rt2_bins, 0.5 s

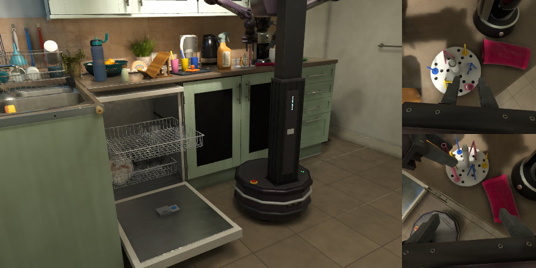R 402 -197 1059, 35 36 -86, 72 -70 0, 110. L 479 -67 1044, 45 -26 -85, -50 -87 0, 32. Base. Camera -1645 1081 1219, 89 -31 -33, -34 -94 -3

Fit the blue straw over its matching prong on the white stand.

0 128 128 128 128 128 128 0 118 159 185 127 134 140 180 128 128 128
